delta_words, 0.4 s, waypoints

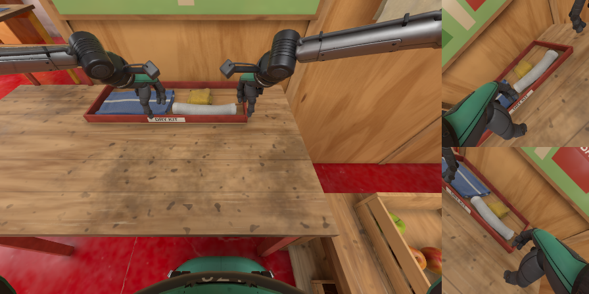R 78 334 431, -1 100 1, -21 -1 98, 55, tips 15 12 124, 24 82 125, 7 82 126, -10 41 65, -22 39 59. L -202 337 427, 0 100 0, -20 0 -98, 54, tips 15 -12 125, 24 -81 125, 7 -81 125, -10 -40 66, -21 -39 60. Base. Head 0 46. Camera 1318, 0 78 62, 100 0 0

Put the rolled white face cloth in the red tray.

R up 1 near 1 tipaway 0 open 1t500500500i500500500m500499500r500500500l500500500 L right 0 open 1t500500500i500500500m500500500r500500499l499500499 B500500500
